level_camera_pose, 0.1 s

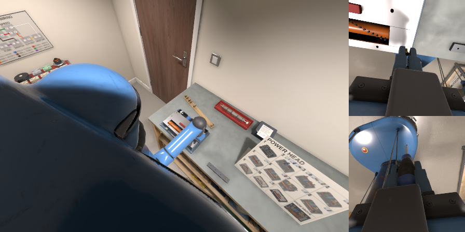R 234 931 -145, 0 100 0, 66 0 -75, 30. L 132 786 333, 1 100 -1, 71 -1 -70, 8. Base. Head 44 56. Camera 1728, 0 83 56, 100 0 0
R558733214500600500566500425030 L533697333501600499571499430008 B500500500 E500500

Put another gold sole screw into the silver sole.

R558733214500600500566500425000 L523697341500600500571500430000
